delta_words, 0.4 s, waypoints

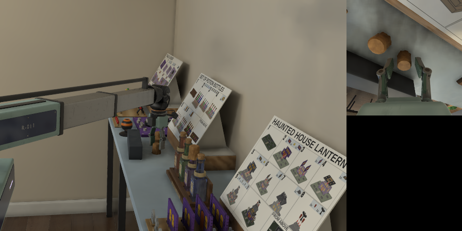R -38 590 1793, 0 100 0, 68 0 -74, 53. Base. Camera 1429, 1 25 97, 100 -5 0

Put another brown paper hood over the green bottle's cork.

R down 1 close 20 B500500500
